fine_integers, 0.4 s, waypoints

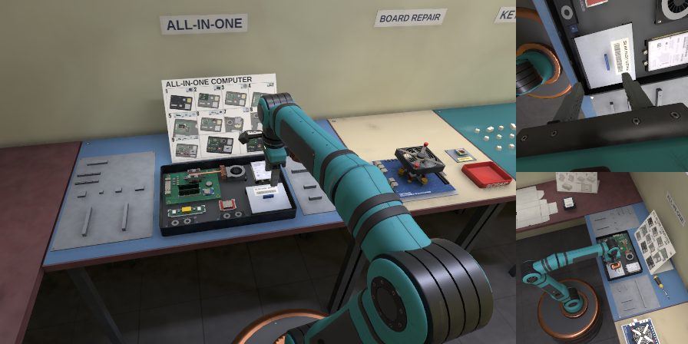R 450 97 132, 1 0 -100, 99 14 1, 60. Camera -293 213 786, 75 -8 -65, -7 -100 3
44957,9706,13246,20603,23626,98,5970

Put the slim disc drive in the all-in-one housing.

43846,9541,18211,20631,23691,-152,5970
